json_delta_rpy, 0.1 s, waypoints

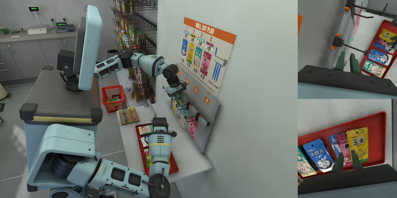R 431 -75 868, 0 0 -100, -11 -99 0, 25. L 623 68 1071, 28 -27 -92, -96 -14 -25, 17. Base. Camera 207 -622 1674, 24 77 -59, 96 -29 0

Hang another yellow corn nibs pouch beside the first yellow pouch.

{"right": {"position": {"x": -6.7, "y": -55.5, "z": -10.0}, "rotation": {"roll": 0.0, "pitch": 0.0, "yaw": -1.3}}, "left": {"position": {"x": 0.0, "y": -0.1, "z": -0.5}, "rotation": {"roll": -0.1, "pitch": 0.3, "yaw": 0.2}}, "base": {"forward": 0.4, "left": -0.3, "turn_left": 0.0}}
